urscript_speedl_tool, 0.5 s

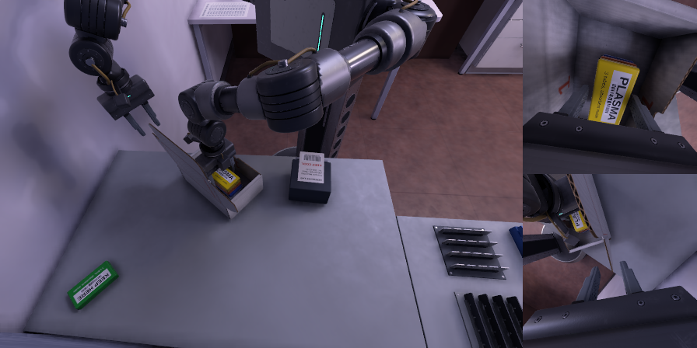R -329 468 491, 14 99 -2, -73 9 -68, 36. L -157 651 448, 0 100 0, 67 0 74, 72. Base. Camera 701, -4 82 57, 100 5 0

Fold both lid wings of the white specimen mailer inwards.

speedl(in_tool([0.000, 0.000, 0.000, 0.00, 0.00, 0.00]), a=5) # right
rq_move(171) # right
speedl(in_tool([-0.053, -0.001, -0.182, -0.01, 0.03, 0.00]), a=5) # left
rq_move(99) # left
set_base([0.000, 0.000, 0.000])
